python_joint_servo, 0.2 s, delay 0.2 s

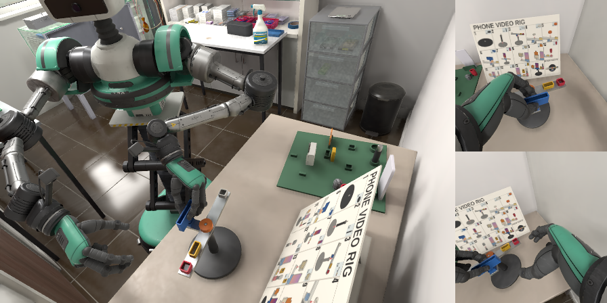R joints 83 8 -77 54 107 -40 23, 608 162 213, -31 70 -64, 92 40 -1, 72, tips 14 3 124, 24 90 126, 6 91 125, -10 40 66, -21 39 60. L joints 61 64 -63 127 26 -99 136, 505 276 175, 51 -13 -85, -29 -96 -3, 9, tips 17 -34 124, 23 -58 125, 6 -58 124, -10 -43 56, -22 -42 51. Torso joints 267. Base. Camera 869 475 721, -72 -14 -68, -7 99 -12
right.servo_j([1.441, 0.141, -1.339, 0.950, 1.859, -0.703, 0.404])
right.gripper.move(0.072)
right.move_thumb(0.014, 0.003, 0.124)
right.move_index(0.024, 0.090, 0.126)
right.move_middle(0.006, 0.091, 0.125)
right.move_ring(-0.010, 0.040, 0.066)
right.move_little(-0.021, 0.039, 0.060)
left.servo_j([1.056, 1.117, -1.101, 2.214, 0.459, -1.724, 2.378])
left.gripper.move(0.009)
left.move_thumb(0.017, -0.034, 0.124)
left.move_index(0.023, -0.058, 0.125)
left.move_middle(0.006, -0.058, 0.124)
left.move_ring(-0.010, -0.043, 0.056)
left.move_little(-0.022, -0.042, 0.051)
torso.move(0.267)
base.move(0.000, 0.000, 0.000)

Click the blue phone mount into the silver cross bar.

right.servo_j([1.444, 0.141, -1.339, 0.951, 1.859, -0.704, 0.407])
right.move_ring(-0.009, 0.040, 0.066)
right.move_little(-0.021, 0.039, 0.059)
left.servo_j([1.068, 1.112, -1.086, 2.212, 0.490, -1.748, 2.357])
left.gripper.move(0.000)
left.move_thumb(0.018, -0.063, 0.111)
left.move_index(0.020, -0.042, 0.118)
left.move_middle(0.005, -0.045, 0.118)
left.move_ring(-0.011, -0.042, 0.056)
left.move_little(-0.021, -0.041, 0.052)
